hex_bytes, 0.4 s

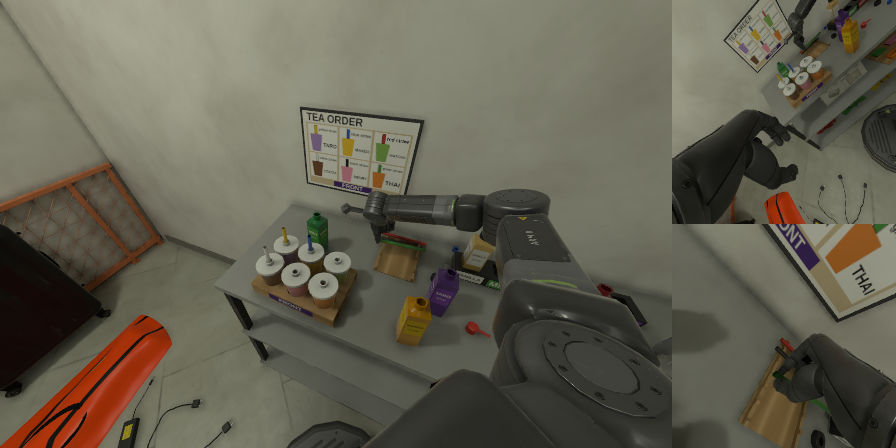R 158 572 594, 10 99 -10, 33 7 94, 0, tips 15 36 125, 16 56 126, 6 44 67, -10 40 60, -21 40 54. L -449 284 67, 0 100 0, -50 0 -87, 37, tips 15 -20 124, 24 -73 125, 7 -73 125, -10 -40 66, -22 -39 60. Base. Head -30 40. Camera 663, 0 65 76, 100 0 0

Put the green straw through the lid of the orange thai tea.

87D62A62D9BD9A7576FF58008008008008008008018027E88018057F27F98137E78068037FE8008008009CB800800800800800800800800800800800800800800800800800800800800
